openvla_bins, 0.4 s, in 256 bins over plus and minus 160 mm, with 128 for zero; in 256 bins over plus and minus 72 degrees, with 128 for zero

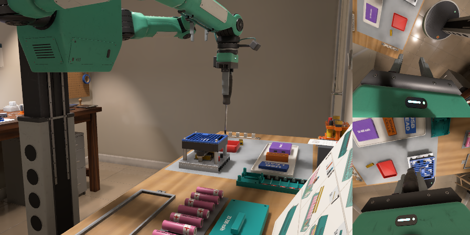R 168 -89 1001, 0 99 15, -39 14 -91, 29. L 95 -326 1240, 0 99 14, -98 -2 17, 45. Base. Camera 309, -1 -99 -15

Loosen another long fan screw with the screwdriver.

128 122 128 128 86 121 0 128 128 128 128 128 128 105 128 128 128
